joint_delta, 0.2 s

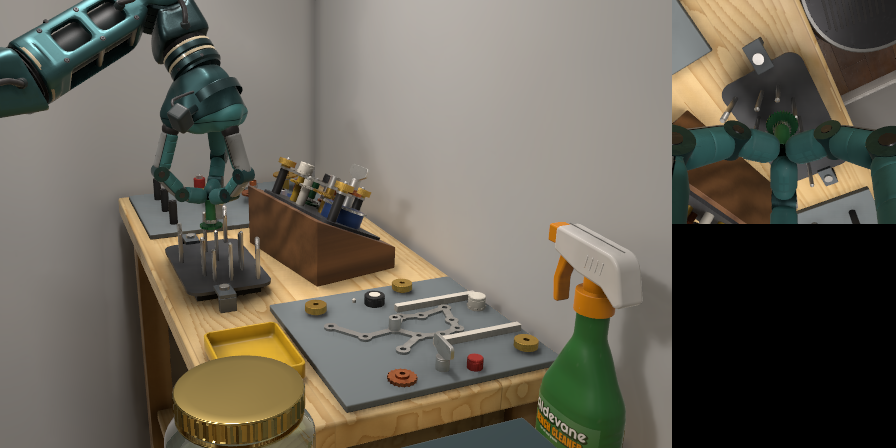R joints -31 0 115 -40 -104 -112, 373 95 115, 0 1 -100, -62 78 1, 6, tips 0 -13 136, 9 5 136, -9 5 136. Torso joints 775. Base. Camera 290 -766 379, 25 91 -32, 96 -27 1

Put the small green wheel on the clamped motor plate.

R520489475504536510494t500506496i493495495m507494494
